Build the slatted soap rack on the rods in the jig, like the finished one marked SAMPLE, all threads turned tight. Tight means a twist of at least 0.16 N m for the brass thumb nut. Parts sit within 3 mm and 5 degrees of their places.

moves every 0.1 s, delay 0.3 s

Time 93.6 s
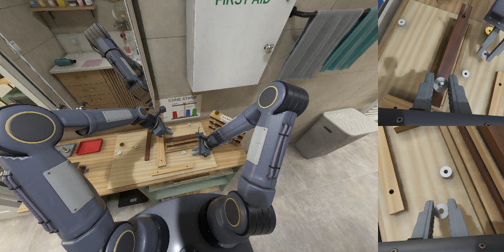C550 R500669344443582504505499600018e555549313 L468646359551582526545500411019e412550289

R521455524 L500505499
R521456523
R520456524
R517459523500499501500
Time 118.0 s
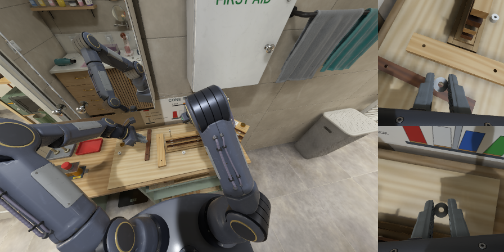C550 R489649386479591536586500551018e508546302 L433652355551582527546500411019e399551281

R530470471500485500500 L538467498
R537474474500485501500 L537470499
R540485479500487501500 L529480500500500500500
R539494483500489500500 L521490502
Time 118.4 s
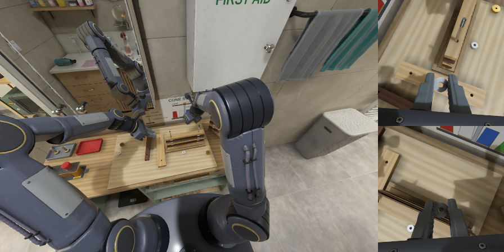C550 R495635372472591530572499570018e524535289 L449637354551582527546500411019e408543276

R529500488500492500500 L513498503
R519503493500494500500 L508501503
R509505497500496500500 L504502501
R502505500 L502501500
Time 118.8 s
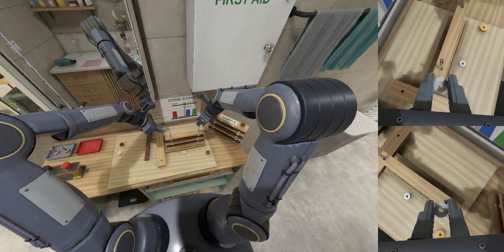C550 R510629364466591525558500581018e539532285 L460631355551582526546500411019e412541276

R497503502
R496502503
R497501501
R498500500
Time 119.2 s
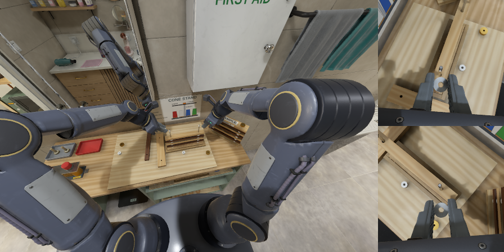C550 R513631363464591523554500584018e540533286 L462631356551582526546500411019e413542277

hold
hold
hold
hold
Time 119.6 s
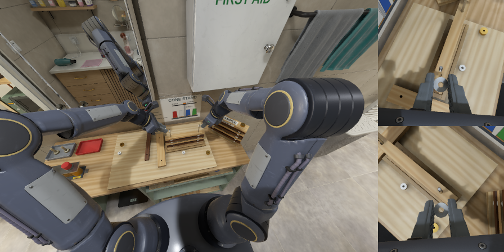C550 R512632364464591523554500584018e539533287 L462631356551582526546500411019e413542276

hold
R499500499 L500500499
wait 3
R496499501 L504499501
R492499504 L508499504
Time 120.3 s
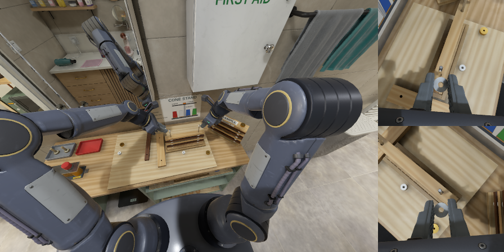C550 R512632364464591523554500584018e539533287 L462631356551582526546500411019e413542277

R488499506 L512500506
R487499507 L513500506
R490499506 L511500504
R494500503 L507500503
R497501501 L503501501
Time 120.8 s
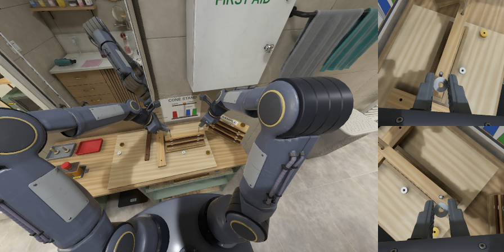C550 R509632366465591523554500584018e536534289 L465632358551582526546500411019e415542279

R499502499 L501502499
R500504499 L500504499
R501505499 L500505499
R501503499 L500504499
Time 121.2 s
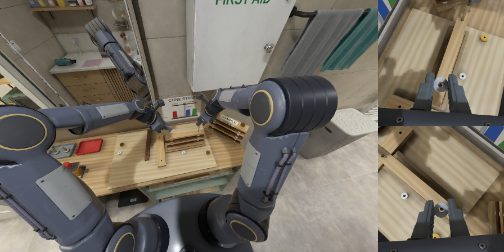C550 R506632368464591523554500584018e534534290 L468632359551582526546500411019e416543280

hold
hold
hold
R500507500 L500506499
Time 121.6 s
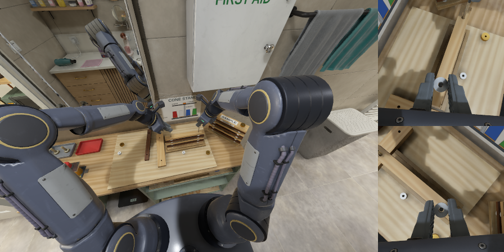C550 R506634368464591523554500584018e534534291 L468634359551582526546500411019e415543281

R500516500 L500515499
R500529499 L500529499
R500535499 L500536499
R500530499 L500531499
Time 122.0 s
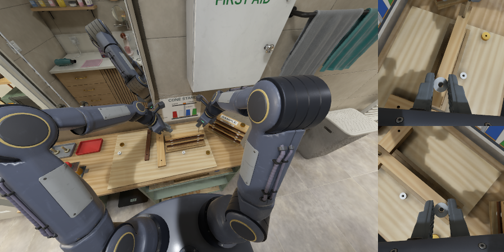C550 R506637368464591523554500584018e533535293 L467637359551582527546500411019e415544283

R500517499500500500514 L500517499500499500514
R500507498 L500506498
L500502499
hold
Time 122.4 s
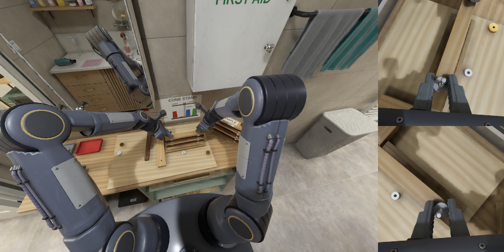C550 R506648368464591523554500584018e533538299 L468648359551582526546500411019e414549288

hold
hold
hold
hold
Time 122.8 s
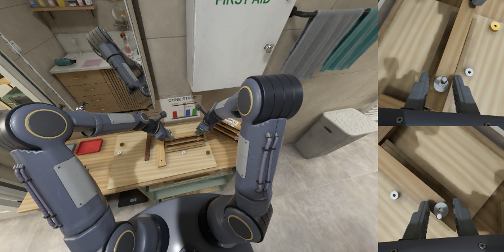C550 R506650368465591523554500584032e533539301 L468649359551582527546500411033e414549290

L500499498
L498497497
R500500499 L495495496500501500530
L489492493
L485489490500502501500
L484488487499507503500
L488491485498513504500e494498493
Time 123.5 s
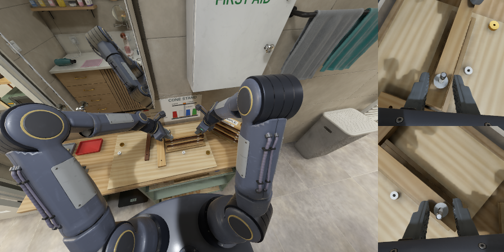C550 R506650368465591523554500584032e532539301 L465648358551582526546500411033e412548287

L491495486498516505500
L494498487498517505500
L497499487499519506500
L498500487499519506500
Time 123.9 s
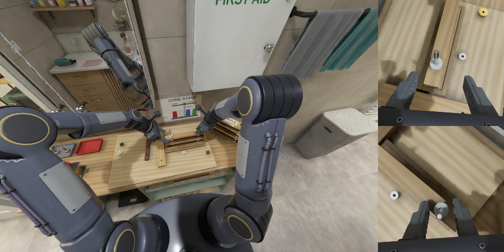C550 R506650368465591523554500584032e533539301 L460644353550585517532500405063e410547284

L498500487499519507500
L498501488499519507500
L498502488500518506500
L499502488501518506500
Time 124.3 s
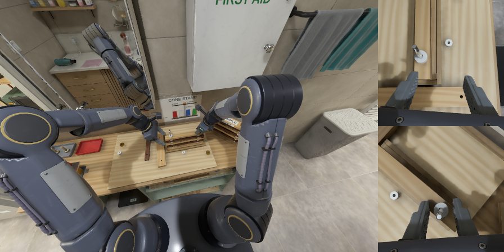C550 R506650368465591523554500584032e533539301 L459644348546588504509500400063e411547284

L498502489501518506500
L499502489501519506500
L498504490502519506500
L498505490502518506500
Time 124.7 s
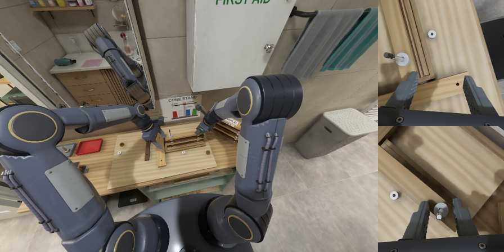C550 R506650368465591523554500584032e533539301 L458645343536593493479500402063e414547286

L498506491502518505500
L498507492503518505500
L497508493503518505500
L497509493504518505500
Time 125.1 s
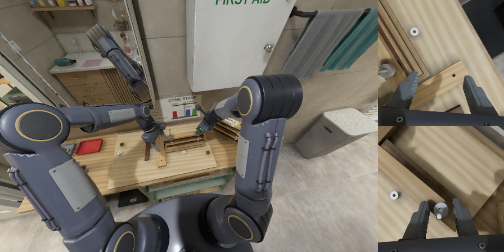C550 R506650368465591523554500584032e533539301 L457647339526596487454500411063e416547288

L497510493504518505500
L497510493504518505500
L496510493504518504500
L496510494505518504500
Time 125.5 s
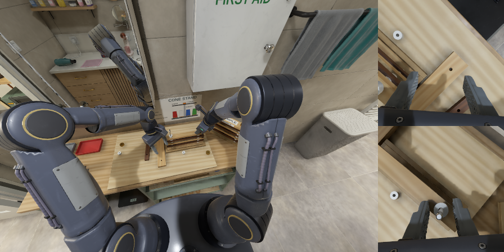C550 R506650368465591523554500584032e533539301 L456651337515598486433500426063e417547289

L496510494505518504500
L496511494505519503500
L496511494506518503500e497502501
L495512495506518502500e497502501
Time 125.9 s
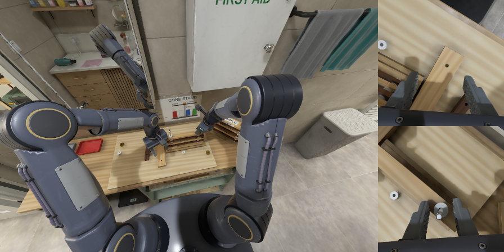C550 R506650368465591523554500584032e533539301 L454656335506599490416500446063e419547289

L496512496505517502500e499501502
L496512496505515502500
L497511497504510501500
L498509499502505500500
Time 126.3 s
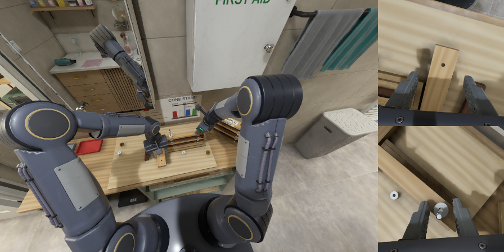C550 R506650368465591523554500584032e533539301 L452661333501600497405500470063e418548290

L499506500
L500503500
L500501500
hold
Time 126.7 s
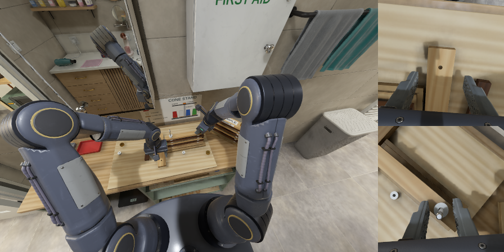C550 R506650368465591523554500584032e532539301 L451665332500600500402500479063e418548291

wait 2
L500505500
L500512502
L500521505
L499526506
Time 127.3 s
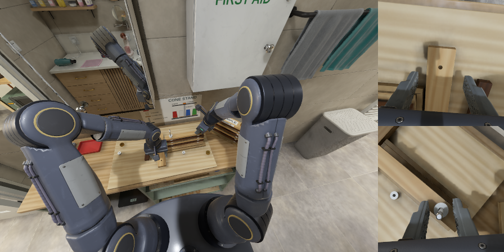C550 R506650368465591523554500584032e532539301 L451666333500600500402500479063e419549292

L499527504
L500524502
L500515500
L500507499
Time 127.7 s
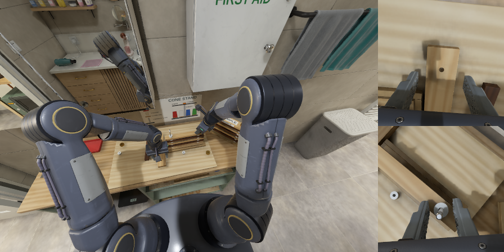C550 R506650368465591523554500584032e532539301 L451673335500600500402500479063e420553297

L500502499
hold
hold
L500499499500500500477
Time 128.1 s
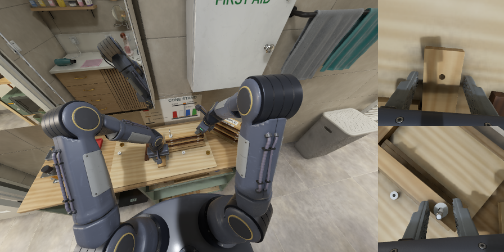C550 R506650368465591523554500584032e532539301 L451681335500600500402500479063e422558302

hold
L500500499
hold
hold
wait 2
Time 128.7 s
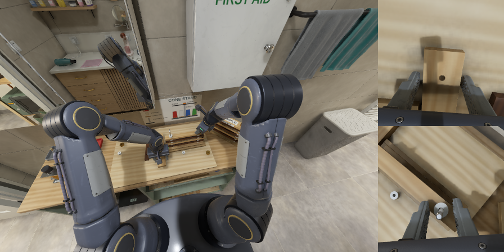C550 R506650368465591523554500584032e532539301 L451681335500600500402500479048e422558302

hold
L500497499
L499494499
L499488498
L497483496501502500500
L492482490501506500500
L486485482500510500500
